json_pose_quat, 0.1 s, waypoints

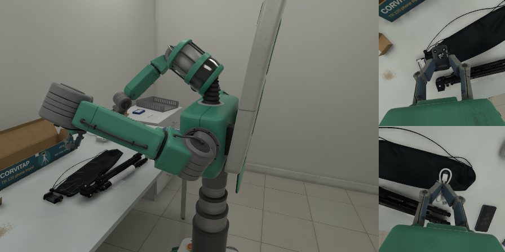R 594 -118 140, 36 4 -93, 11 -99 0, 4. L 604 131 192, 37 -8 -93, -21 -98 0, 32. Base. Camera -162 930 638, 28 -91 -32, -95 -31 5
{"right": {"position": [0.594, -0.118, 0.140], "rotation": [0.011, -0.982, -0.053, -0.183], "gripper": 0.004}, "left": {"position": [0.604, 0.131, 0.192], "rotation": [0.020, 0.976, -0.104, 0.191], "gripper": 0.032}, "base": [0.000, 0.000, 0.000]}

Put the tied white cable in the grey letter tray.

{"right": {"position": [0.594, -0.119, 0.141], "rotation": [0.009, -0.982, -0.050, -0.183], "gripper": 0.000}, "left": {"position": [0.604, 0.131, 0.193], "rotation": [0.019, 0.976, -0.104, 0.192], "gripper": 0.000}, "base": [0.002, -0.027, -0.007]}
